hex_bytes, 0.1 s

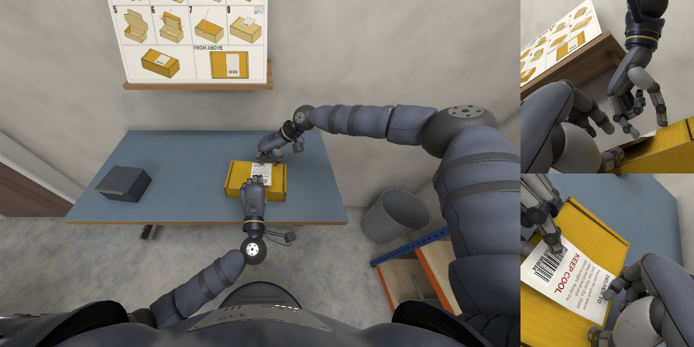R 32 505 448, 2 100 0, -99 2 12, 21, tips 15 22 124, 15 72 125, 6 43 75, -10 40 66, -21 39 59. L 1 494 352, 8 44 89, 11 89 -45, 9, tips 15 -28 124, 16 -61 125, 6 -44 74, -10 -40 66, -22 -39 59. Base. Head 0 52. Camera 1436, 0 79 62, 100 0 0

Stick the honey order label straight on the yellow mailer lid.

800805823812812805BF18008008008008008008008008008008008008008008008028117D8800800800DE2800800800800800800800800800800800800800800800800800800800800
